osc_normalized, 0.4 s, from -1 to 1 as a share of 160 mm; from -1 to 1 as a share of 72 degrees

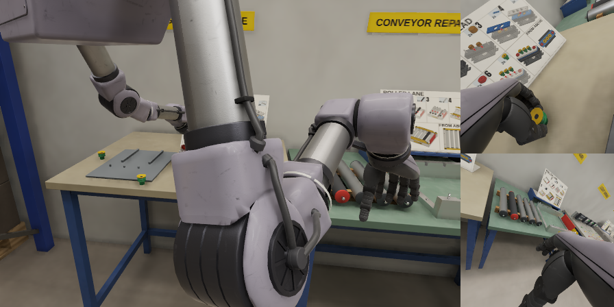R 400 -340 167, 0 0 -100, 100 0 0, 96, tips 15 -12 123, 26 105 124, 5 106 125, -16 106 122, -40 102 103. L 570 473 25, 0 0 -100, -99 -15 0, 23, tips 14 -27 124, 22 -66 126, 5 -66 125, -11 -40 63, -27 -38 57. Base. Camera -162 -480 444, 67 66 -33, 71 -70 2

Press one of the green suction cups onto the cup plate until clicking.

[0.000, 0.000, 0.000, 0.000, 0.000, 0.000, -1.00, 0.000, 0.000, 0.000, 0.000, 0.000, 0.000, 0.000, 0.000, 0.000, 0.000, 0.000, 0.000, 0.000, 0.000, 0.000, -0.002, -0.010, 0.055, 0.000, 0.000, 0.000, 0.84, 0.014, -0.100, -0.046, -0.003, 0.052, -0.019, 0.000, 0.047, -0.022, -0.001, -0.001, -0.022, 0.000, 0.000, -0.015, 0.000, 0.000, 0.000]
